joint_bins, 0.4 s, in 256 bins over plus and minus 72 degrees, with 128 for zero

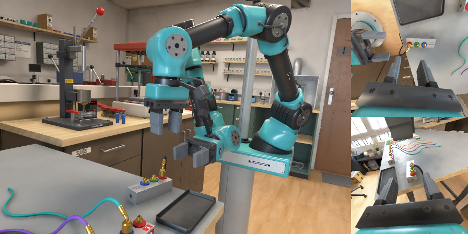R joints -21 58 126 -144 91 -17, 626 8 72, 96 -24 -12, -25 -97 0, 60. L joints -27 52 74 -20 64 -76, 703 -18 157, 0 0 -100, 92 -39 1, 40. Camera 1176 273 268, -86 -48 -15, -50 87 6

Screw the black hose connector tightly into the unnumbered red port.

done
